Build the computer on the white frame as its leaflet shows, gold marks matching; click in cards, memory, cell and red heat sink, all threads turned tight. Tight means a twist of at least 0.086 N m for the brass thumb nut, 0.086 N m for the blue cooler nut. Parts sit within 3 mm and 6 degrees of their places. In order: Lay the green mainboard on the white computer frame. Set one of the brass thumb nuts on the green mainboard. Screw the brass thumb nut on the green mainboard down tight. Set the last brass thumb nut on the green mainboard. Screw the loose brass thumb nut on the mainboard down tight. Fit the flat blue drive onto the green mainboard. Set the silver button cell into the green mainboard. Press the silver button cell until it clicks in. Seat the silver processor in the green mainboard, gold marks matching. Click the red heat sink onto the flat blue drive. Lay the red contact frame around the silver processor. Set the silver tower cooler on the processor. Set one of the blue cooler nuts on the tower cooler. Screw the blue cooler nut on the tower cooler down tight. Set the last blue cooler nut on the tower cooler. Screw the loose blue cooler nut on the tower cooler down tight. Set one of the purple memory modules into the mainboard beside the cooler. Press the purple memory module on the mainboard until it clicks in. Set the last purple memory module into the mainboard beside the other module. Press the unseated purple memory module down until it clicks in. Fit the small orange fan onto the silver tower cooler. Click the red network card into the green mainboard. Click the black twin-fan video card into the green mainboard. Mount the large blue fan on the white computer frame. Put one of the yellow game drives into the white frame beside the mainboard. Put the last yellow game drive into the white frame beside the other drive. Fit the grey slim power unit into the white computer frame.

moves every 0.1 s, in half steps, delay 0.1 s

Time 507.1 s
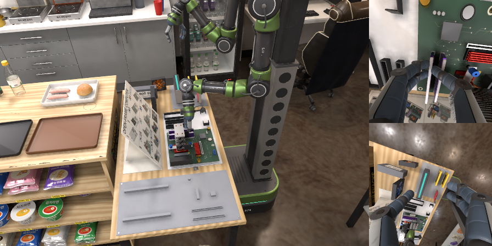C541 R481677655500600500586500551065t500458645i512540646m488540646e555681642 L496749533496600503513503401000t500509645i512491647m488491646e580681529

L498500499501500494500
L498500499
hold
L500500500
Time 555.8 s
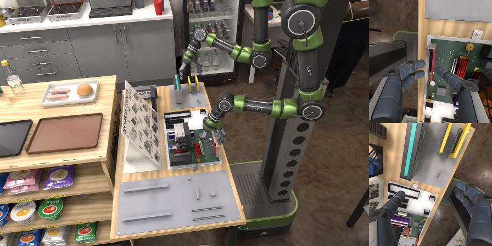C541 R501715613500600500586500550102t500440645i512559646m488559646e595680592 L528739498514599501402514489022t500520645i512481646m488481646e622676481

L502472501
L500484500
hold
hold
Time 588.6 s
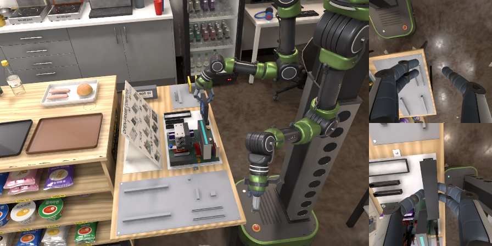C541 R519729568503600505599496511019t500483644i512519646m488519646e620679560 L553715396500600500487500401046t500532645i512469646m488469647e625680460

R501506510494500499500
R501508506
R502512504498500499500
R503516502
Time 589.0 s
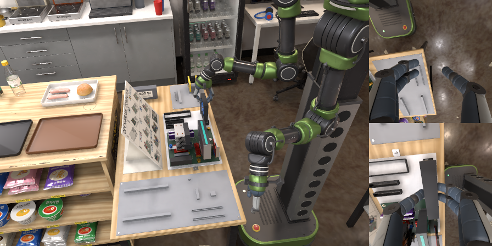C541 R519730569504600502599496512019t500482644i512518646m488518646e619679559 L553715396500600500487500401046t500532645i512469646m488469647e625680460

R502498501500500500500
hold
hold
hold
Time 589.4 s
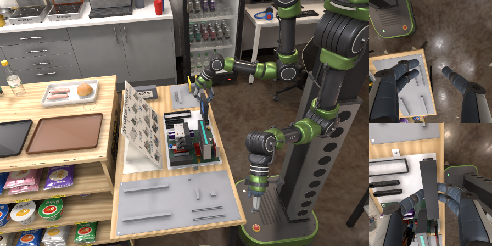C541 R519729569504600501599496511019t500482644i512518646m488518646e620679559 L553716396500600500487500401046t500532645i512469646m488469647e625680460

R502500501
hold
hold
R502496501
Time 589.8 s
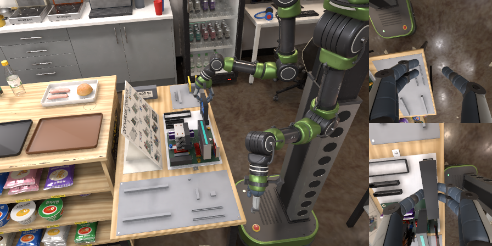C541 R519729569504600501599496512019t500482644i512518646m488518646e619679559 L553715396500600500487500401046t500532645i512469646m488469647e625680460

R502494501
R502492501499500497500
R503494502499500494500
hold
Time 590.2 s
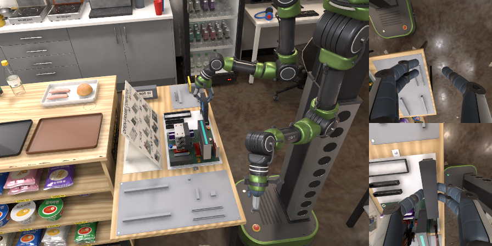C541 R519729569505600501599495512019t500482645i512518646m488518646e619679559 L552715396500600500487500401046t500532645i512469646m488469647e625680460

hold
hold
hold
R503496499502500501500
R504494498502500504500
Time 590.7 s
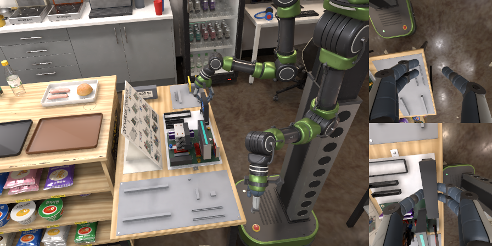C541 R519729569506600501599493512019t500482645i512518646m488518646e618679559 L552715396500600500487500401046t500532645i512469646m488469647e625680460

R505494496504500505500
R503498495507500504500
R503502495
R502506497
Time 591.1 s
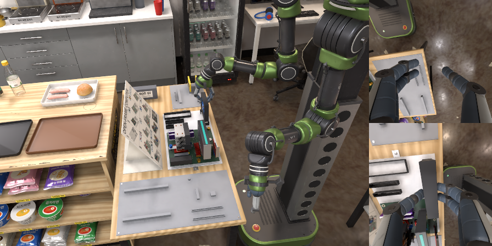C541 R519728568504600504599495511019t500482645i512518646m488518646e620679560 L553715396500600500487500401046t500532645i512469646m488469647e625680460

R502508497
R502506497
hold
R502502497497500501500
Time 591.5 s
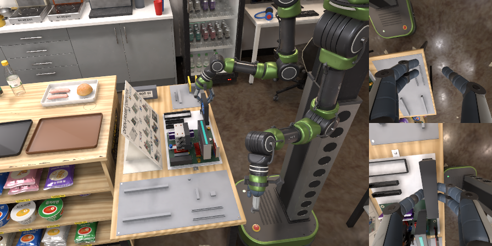C541 R519730568504600505599495511019t500482645i512518646m488518646e620679560 L552715396500600500487500401046t500532645i512469646m488469647e625680460

R503502499496500500500
R502502504493500500500
R500504507493500500500
R500504507493500500500
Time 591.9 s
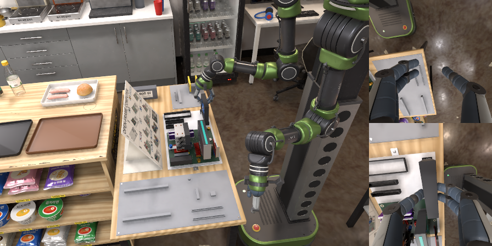C541 R519730568504600502599496511019t500482645i512518646m488518646e620679560 L553715396500600500487500401046t500532645i512469646m488469647e625680460

R500506507
R501506506
R501508506
R501510503
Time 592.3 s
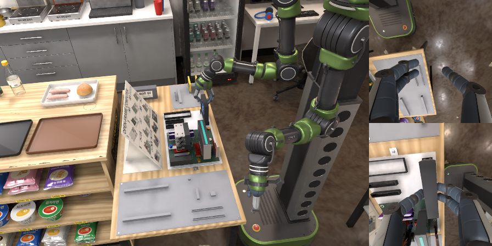C541 R519732569504600499599496512019t500482645i512518646m488518646e620679559 L552715396500600500487500401046t500532645i512469646m488469647e625680460

R502512501
R503510499
R503508499
R502506501
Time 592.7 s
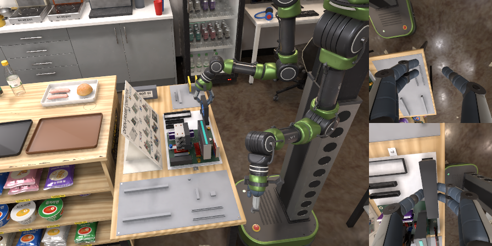C541 R519734569504600499599496512019t500482645i512518646m488518646e620679559 L552715396500600500487500401046t500532645i512469646m488469647e625680460

R502506501
R502504501
R503504499
R503506499
Ri500483493
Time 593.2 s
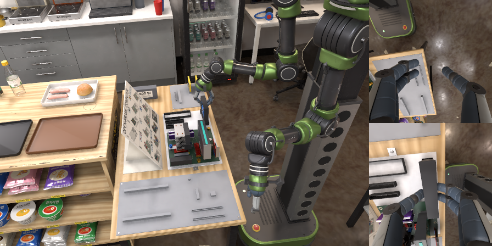C541 R519734569504600499599496512019t500482645i512518646m488518646e620679559 L553715396500600500487500401046t500532645i512469646m488469647e625680460

R502498501
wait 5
R503500499t500518493i500485494m500484494
Rt500508498i500493498m500493498
Rt500499500i500501500m500501500
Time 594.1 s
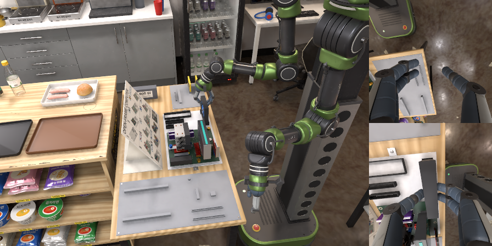C541 R519734569504600499599496512020t500482645i512518646m488518646e620679559 L553715396500600500487500401046t500532645i512469646m488469647e625680460

Rt500498500i500502500m500502500
Rt500497500i500503500m500503500
Rt500497500i500503500m500503500
Rt500495500i500505500m500505500
Rt500495500
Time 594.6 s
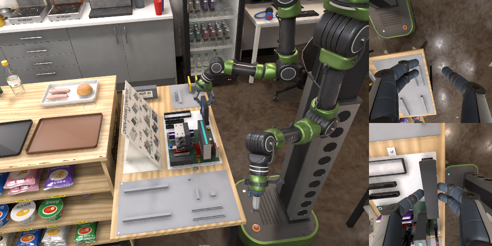C541 R519734569504600499599496512026t500478645i512522646m488521646e620679559 L553715396500600500487500401046t500532645i512469646m488469647e625680460

hold
hold
hold
R502494501
R502486501
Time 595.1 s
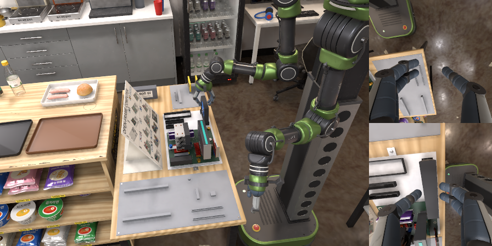C541 R519734569504600499599496512035t500473645i512525646m488525646e620679559 L553715396500600500487500401046t500532645i512469646m488469647e625680460

R502478501
R502472501
R502474501
R502478501
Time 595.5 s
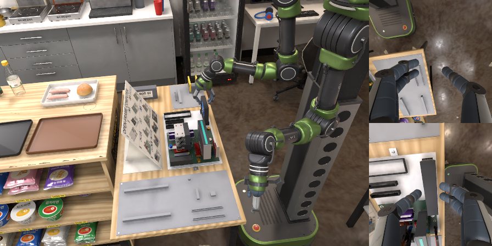C541 R519732569504600499599496512035t500473645i512526646m488525646e620679559 L553715396500600500487500401046t500532645i512469646m488469647e625680460

R500486500
hold
hold
hold
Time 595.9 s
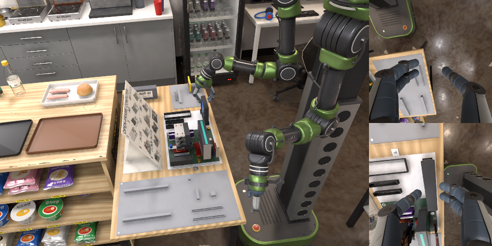C541 R519729569504600499599496512035t500473645i512526646m488525646e619679559 L553715396500600500487500401046t500532645i512469646m488469647e625680460

R500492514t500504500i500496500m500496500
R499488532
R495488561
R494492586501500498500t500502500i500499500
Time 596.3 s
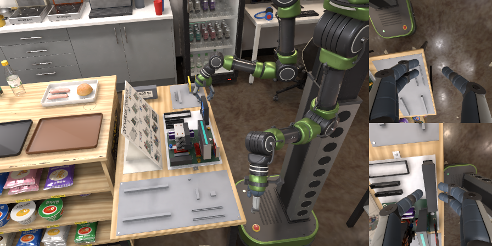C541 R519728572504600499599496512029t500477645i512523646m488522646e619679559 L553715396500600500487500401046t500532645i512469646m488469647e625680460

R493496611t500509497i500493498m500493498
R492498627t500503500i500499500m500498500
R489498636t500508497i500494498m500493498
R488498641501500498500t500496502i500502502m500503502
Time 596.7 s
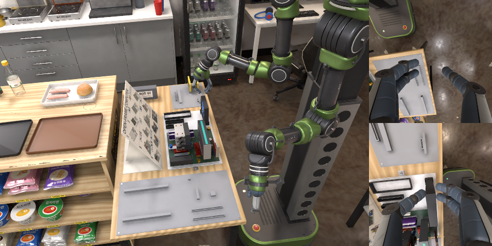C541 R517727590505600499599495512020t500482644i512519645m488519645e611680557 L553715396500600500487500401046t500532645i512469646m488469647e625680460

R489498644m500503501
R490498642
R490500642
R491500640503500499500
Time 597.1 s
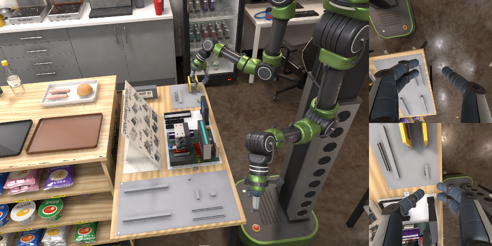C541 R515727614506600499599494512025t500479645i512521647m488521646e598681563 L552715396500600500487500401046t500532645i512469646m488469647e625680460

R490504642
R491510636
R492526620501500498500
R492538596
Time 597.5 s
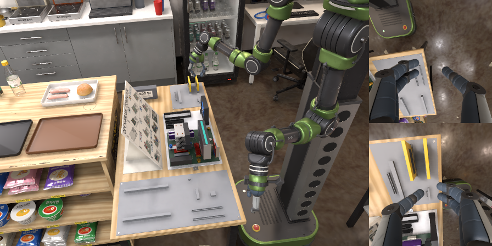C541 R512729637506600500599494512025t500478646i512521647m488521646e587679575 L552715396500600500487500401046t500532645i512469646m488469647e625680460

R496546563
R498544537
R501534517
R501522506
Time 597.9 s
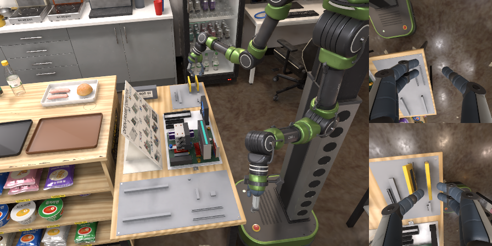C541 R511736648507600500599493512025t500478646i512521647m488521646e581676584 L552715397500600500487500401046t500532645i512469646m488469647e625680460

R502510501
hold
hold
hold
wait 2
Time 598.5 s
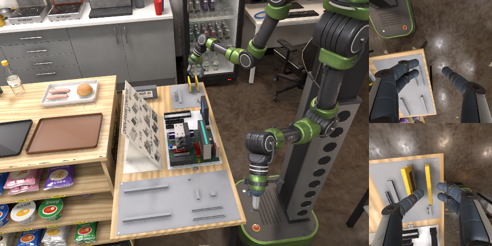C541 R511739649507600500599493512025t500478646i512521647m488521646e581676585 L552715396500600500487500401046t500532645i512469646m488469647e625680460

hold
R503498495
hold
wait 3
R501506498
